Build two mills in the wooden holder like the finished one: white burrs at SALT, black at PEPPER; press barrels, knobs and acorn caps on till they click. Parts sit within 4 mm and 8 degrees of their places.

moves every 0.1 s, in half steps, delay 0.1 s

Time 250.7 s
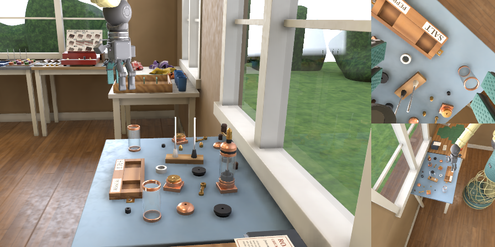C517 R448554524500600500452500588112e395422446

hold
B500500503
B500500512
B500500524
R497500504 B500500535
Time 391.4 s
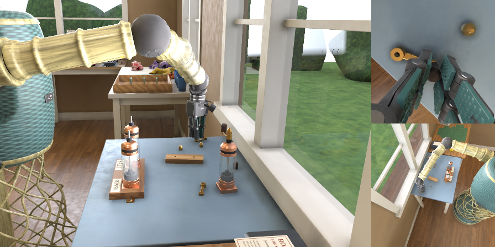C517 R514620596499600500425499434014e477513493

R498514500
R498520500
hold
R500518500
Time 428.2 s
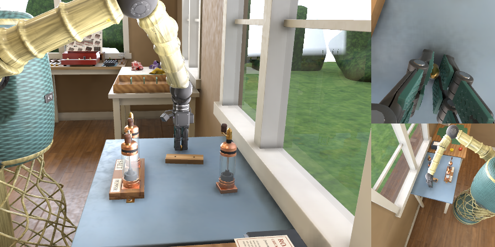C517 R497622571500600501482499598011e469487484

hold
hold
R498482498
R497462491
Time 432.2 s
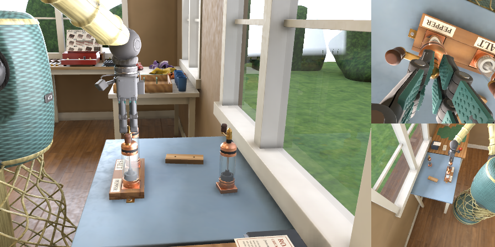C517 R460575486501600500482500598010e406462395

R500524500
hold
hold
hold
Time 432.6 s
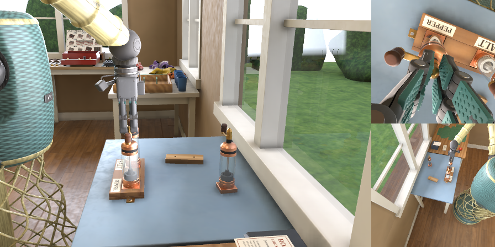C517 R460575486501600500482500598010e406462395

hold
R500510500
R500498500
R500488500
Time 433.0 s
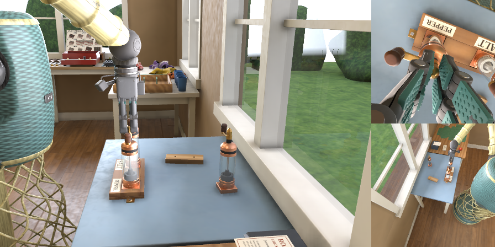C517 R460575486501600500482500598010e405461395

R500480500
R498482502
hold
hold
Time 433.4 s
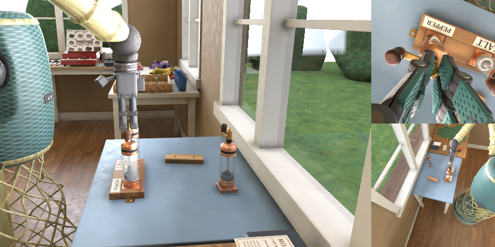C517 R460572486501600500482500598010e404460395

hold
hold
R500506502500498500500
R499512504
R500514502500498500500e510508500
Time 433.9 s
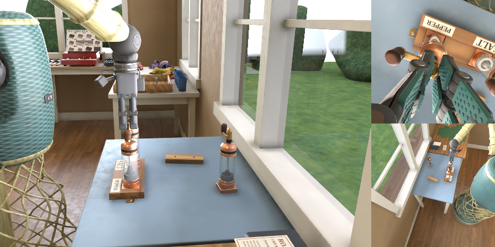C517 R460573486501600500481500598010e405460395

R500510500500498500523e509510495
R500506500e505506497
hold
hold
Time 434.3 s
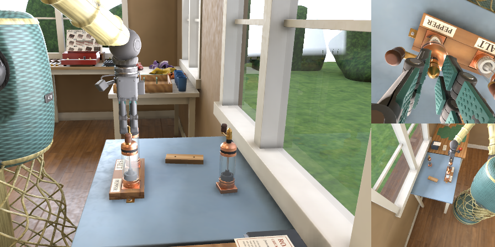C517 R460575486501600500480500598034e406462395

R500496502
R500484500500502500500
R500466500500504500505
R500444502
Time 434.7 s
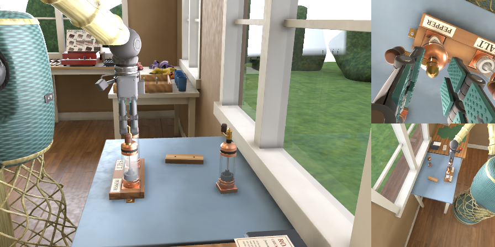C517 R460572486501600500482500598034e404460394

R498428502500500500536e465488492
R500424502e465490490
R500430500e469488493
R500446500e478488498
